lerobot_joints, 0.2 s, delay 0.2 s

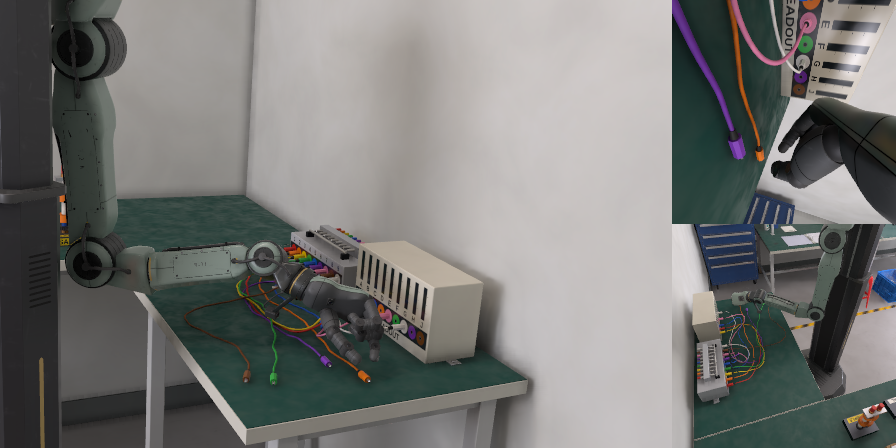R joints 60 -3 105 -25 -39 -40, 282 -535 47, -40 -75 -53, 87 -49 4, 6, tips 19 38 149, 21 74 150, 8 52 89, -13 48 80. Torso joints 640. Base. Camera -918 -1265 663, 80 54 -26, 58 -81 8
{"j1.pos": 59.9, "j2.pos": -2.8, "j3.pos": 104.8, "j4.pos": -25.4, "j5.pos": -39.0, "j6.pos": -40.4, "grip.pos": 5, "thumb_x.pos": 19.4, "thumb_y.pos": 37.7, "thumb_z.pos": 148.6, "index_x.pos": 21.3, "index_y.pos": 74.3, "index_z.pos": 150.5, "middle_x.pos": 8.1, "middle_y.pos": 52.0, "middle_z.pos": 89.4, "ring_x.pos": -13.4, "ring_y.pos": 48.1, "ring_z.pos": 79.7, "t1.pos": 639.5, "forward.pos": 0.0, "left.pos": 0.0, "turn_left.pos": 0.0}

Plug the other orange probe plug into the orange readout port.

{"j1.pos": 59.8, "j2.pos": -2.8, "j3.pos": 103.9, "j4.pos": -26.0, "j5.pos": -38.1, "j6.pos": -39.5, "grip.pos": 5, "thumb_x.pos": 19.4, "thumb_y.pos": 37.7, "thumb_z.pos": 148.5, "index_x.pos": 21.2, "index_y.pos": 74.3, "index_z.pos": 150.0, "middle_x.pos": 8.1, "middle_y.pos": 51.9, "middle_z.pos": 88.8, "ring_x.pos": -13.4, "ring_y.pos": 48.1, "ring_z.pos": 79.1, "t1.pos": 639.4, "forward.pos": 0.0, "left.pos": 0.0, "turn_left.pos": 0.0}
